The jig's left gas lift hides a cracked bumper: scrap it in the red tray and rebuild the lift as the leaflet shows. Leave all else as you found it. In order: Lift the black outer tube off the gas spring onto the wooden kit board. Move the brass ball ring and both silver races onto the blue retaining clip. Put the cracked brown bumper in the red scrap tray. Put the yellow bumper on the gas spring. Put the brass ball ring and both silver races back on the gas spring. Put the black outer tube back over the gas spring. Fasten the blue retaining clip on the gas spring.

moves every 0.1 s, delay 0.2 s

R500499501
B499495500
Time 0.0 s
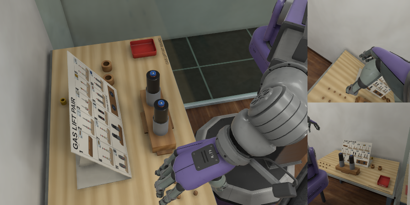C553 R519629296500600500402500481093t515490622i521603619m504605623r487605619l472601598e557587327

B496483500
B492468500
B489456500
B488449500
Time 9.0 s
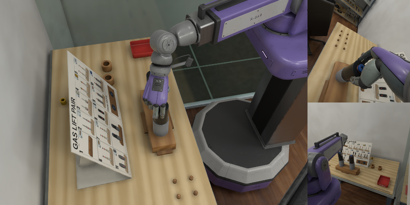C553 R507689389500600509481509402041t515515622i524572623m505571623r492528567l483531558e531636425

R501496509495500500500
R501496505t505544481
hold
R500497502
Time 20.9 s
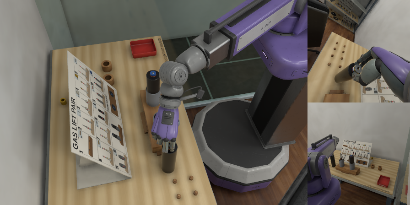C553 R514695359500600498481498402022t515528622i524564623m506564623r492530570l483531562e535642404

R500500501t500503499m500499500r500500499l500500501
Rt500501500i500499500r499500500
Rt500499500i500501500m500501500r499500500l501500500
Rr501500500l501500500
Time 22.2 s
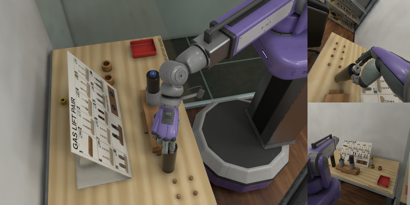C553 R514694359500600498481498402039t515520622i524574623m506574623r492530573l483531564e535642404

R496461523r500501502
R494460536501500500500r500500502l500501503
R492466545
R491478552l500501502
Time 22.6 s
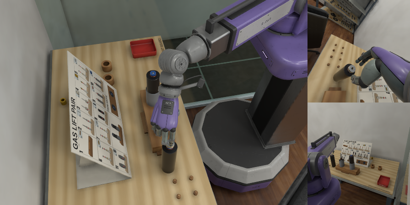C553 R513686362500600498481498402040t515520622i524575623m506575623r491531576l483531566e535633408

R490490555501500499500l500501502
R491508549l500501502
R493524538502500500500
R496538522
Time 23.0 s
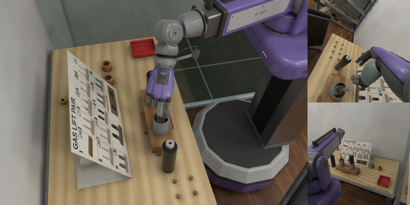C553 R510674380499600498481498402040t515520622i524575623m506575623r491531578l482532569e533625423

R499544509
R500545502l500500501
R500541501
R500530501500500500500
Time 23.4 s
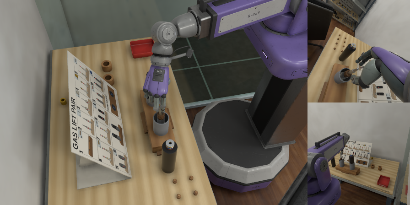C553 R507687392500600500481500402040t515520622i524575623m506575623r491531578l482532570e532636431

R501518502
R501508501
hold
hold
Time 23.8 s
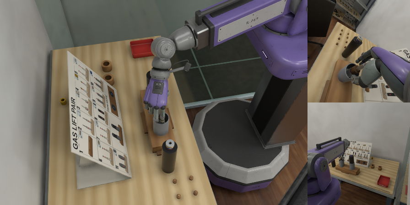C553 R507700392500600500481500402040t515520622i524575623m506575623r491531578l482532570e531646431

hold
Rt500504500i499496500m500497500
Rt500507500i499492500m500493500
Rt500510500i500489500m500490500
Rt500511500i500494500m500489500
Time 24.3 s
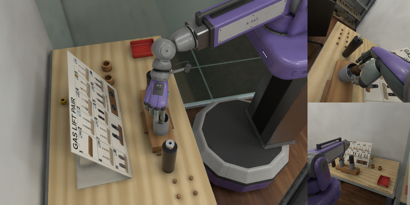C553 R507701392500600500481500402039t515520622i524574623m506574623r491531578l482532570e532647431

Rt500506500i500494499m500495500
Rt500499500i500497500
Rt500503498i500496499r500500498
R500498501t500506498m500498499r500499496l501499497
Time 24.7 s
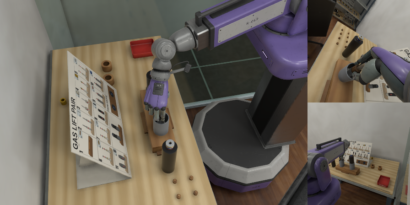C553 R507701392500600500481500402020t515530622i524565623m506564623r491531578l482532570e532647431

R500491501t501505498i500498500l501499496
R500481501t501505499i499498500m500497499r500499496
R501465501i499497500r500499496l501500497
R500453501r500499496l501500497
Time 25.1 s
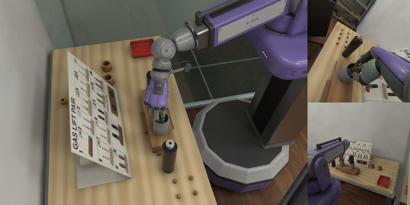C553 R507700392500600500481500402019t515529622i524563623m506564623r491531577l482532568e531646431

R500451501t500506498i500496499m500497499r500499496l501500497
R499459503t500507498r500499496l501500497
R495469512500501500500t500508498i499496499m500496499r500499496
R490477524500503500500i499496499r500499496l501500498
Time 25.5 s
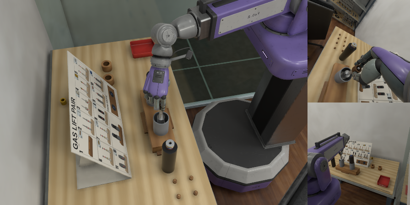C553 R507684392500600500481500402019t515529622i524563623m506563623r491530572l483531563e532633431

R483481538500504499500r500500496l501500498
R479482549500506499500
R478487555500506500500
R480493557500506500500r500500497
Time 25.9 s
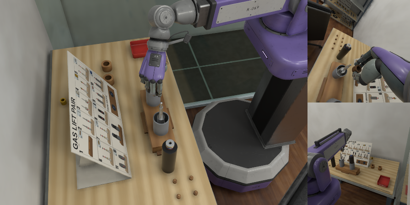C553 R503673400500600500478500402018t515530622i524563623m506563623r492529569l483531560e529625437

R482501558500507500500
R484508559501507500500
R487516558501507500500
R489520558501507500500
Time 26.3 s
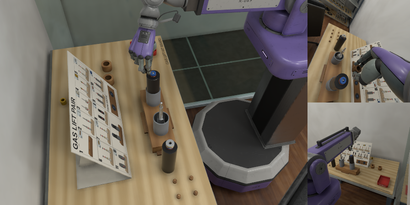C553 R495670422500600499470499405018t515530622i524563623m506563623r492529567l483531559e524622455

R491523557501508500500
R492522557501509500500
R493522557501511500500
R495521558501512500500
